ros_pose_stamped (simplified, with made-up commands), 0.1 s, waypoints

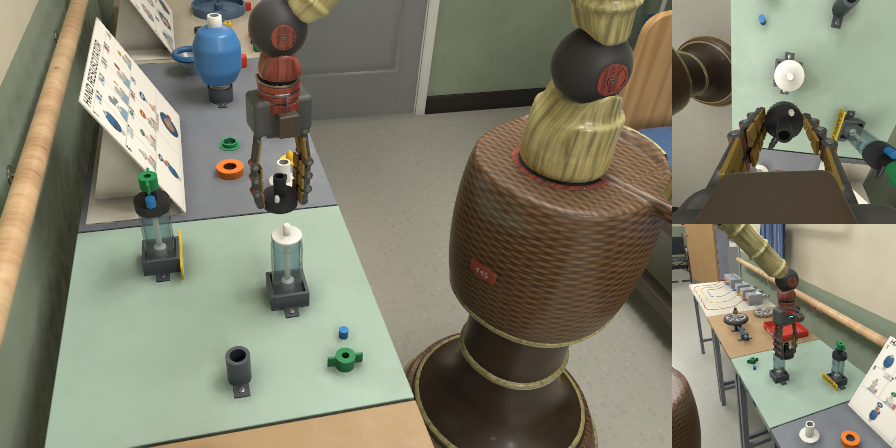R 521 -207 175, 1 -1 -100, 97 -24 1, 57. Camera 976 507 759, -50 -62 -61, -79 61 4
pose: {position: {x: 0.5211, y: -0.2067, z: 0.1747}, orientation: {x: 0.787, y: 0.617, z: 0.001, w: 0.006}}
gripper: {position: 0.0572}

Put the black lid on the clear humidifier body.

pose: {position: {x: 0.5455, y: -0.1519, z: 0.1996}, orientation: {x: 0.634, y: 0.773, z: 0.005, w: 0.003}}
gripper: {position: 0.0476}
